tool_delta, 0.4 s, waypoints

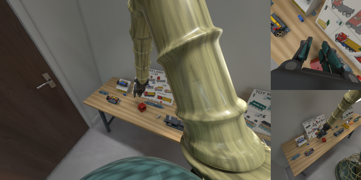R 17 551 600, -13 90 42, 99 8 14, 32. Base. Head -16 40. Camera 675, 0 64 77, 100 0 0

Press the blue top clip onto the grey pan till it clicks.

R476593479494507556500 B500500500 E500500
